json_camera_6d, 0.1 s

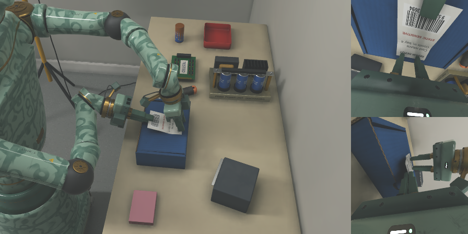R -85 6 1144, 95 26 16, 29 -62 -73, 0. L 19 21 1143, 23 66 71, 9 -74 66, 28. Base. Camera 951, 3 -66 -75
{"right": {"position": [-0.085, 0.006, 1.144], "rotation": [0.091, -0.744, 0.662, 0.286, -0.617, -0.733], "gripper": 0.000}, "left": {"position": [0.019, 0.021, 1.143], "rotation": [-0.968, 0.089, 0.235, 0.092, -0.744, 0.662], "gripper": 0.028}, "base": [0.000, 0.000, 0.000]}

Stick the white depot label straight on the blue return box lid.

{"right": {"position": [-0.085, 0.005, 1.144], "rotation": [0.091, -0.745, 0.661, 0.286, -0.616, -0.734], "gripper": 0.000}, "left": {"position": [0.020, 0.024, 1.146], "rotation": [-0.968, 0.087, 0.234, 0.092, -0.745, 0.661], "gripper": 0.028}, "base": [0.000, 0.000, 0.000]}
